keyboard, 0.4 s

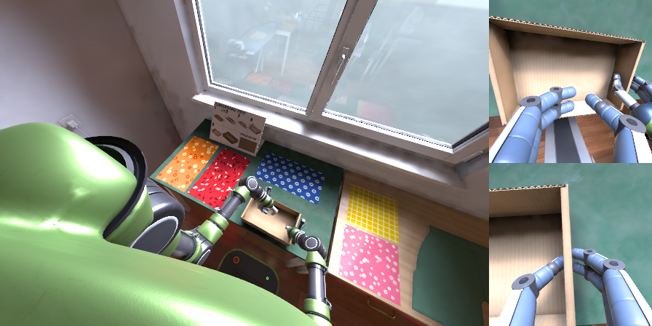R 282 974 207, 21 90 38, 89 -2 -45, 4, tips 0 -13 146, 12 9 146, -12 8 145. L 125 887 287, 21 97 -12, 85 -24 -48, 15, tips 0 31 146, 12 -1 142, -12 -1 142. Base. Camera 1010, 0 83 56, 100 0 0

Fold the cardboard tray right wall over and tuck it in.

R> z118 thumb 0 -70 3 index 0 67 2 middle 0 63 3 L> x1
